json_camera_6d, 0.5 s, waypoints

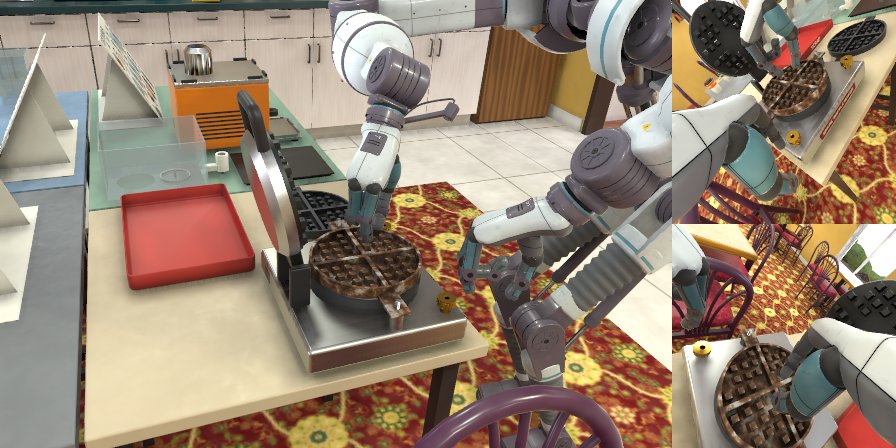R 60 5 968, -3 86 51, -48 43 -76, 12, tips 22 34 152, 23 79 154, 9 54 91. L 240 96 882, -4 87 50, 98 12 -13, 26, tips 21 -26 153, 22 -90 155, 9 -54 92. Camera 640, 4 -87 -50
{"right": {"position": [0.060, 0.005, 0.968], "rotation": [0.875, 0.264, -0.405, -0.483, 0.434, -0.761], "gripper": 0.012, "thumb": [0.022, 0.034, 0.152], "index": [0.023, 0.079, 0.154], "middle": [0.009, 0.054, 0.091]}, "left": {"position": [0.240, 0.096, 0.882], "rotation": [0.172, -0.486, 0.857, 0.984, 0.123, -0.128], "gripper": 0.026, "thumb": [0.021, -0.026, 0.153], "index": [0.022, -0.090, 0.155], "middle": [0.009, -0.054, 0.092]}}

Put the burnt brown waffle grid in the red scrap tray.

{"right": {"position": [0.058, 0.010, 0.961], "rotation": [0.875, 0.263, -0.407, -0.484, 0.426, -0.764], "gripper": 0.015, "thumb": [0.021, 0.033, 0.153], "index": [0.023, 0.082, 0.155], "middle": [0.008, 0.054, 0.093]}, "left": {"position": [0.239, 0.096, 0.883], "rotation": [0.172, -0.487, 0.856, 0.984, 0.123, -0.128], "gripper": 0.026, "thumb": [0.022, -0.026, 0.153], "index": [0.022, -0.090, 0.155], "middle": [0.009, -0.054, 0.092]}}
